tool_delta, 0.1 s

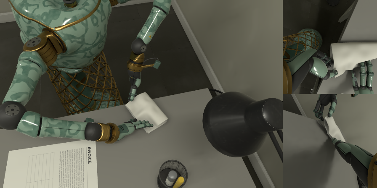R -39 775 313, 15 99 -7, 87 -9 49, 27, tips 46 87 62, 23 122 79, 4 130 82. L -33 726 452, -19 35 -91, 6 -93 -37, 19, tips 13 -24 104, 17 -56 105, 4 -55 105. Camera 1505, 0 84 55, 100 0 0

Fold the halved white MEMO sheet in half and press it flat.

R500499503502500500484t500500500i500493508m500498503 L492492480502504490502t500501500i500500500m500499500
